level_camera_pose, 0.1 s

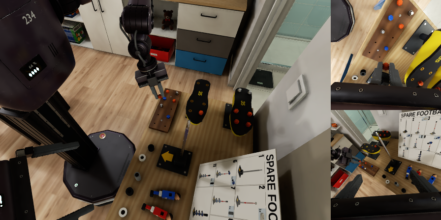R -165 334 86, 68 56 48, 36 32 -88, 110. L -23 508 446, 27 95 -14, 95 -24 19, 14. Base. Camera 669, 0 81 59, 100 0 0
R459584271568556548536532412110 L494627362527595486595476519014 B500500500

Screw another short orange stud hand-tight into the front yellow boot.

R459584271568556548535532412110 L502621357525596487587484546008
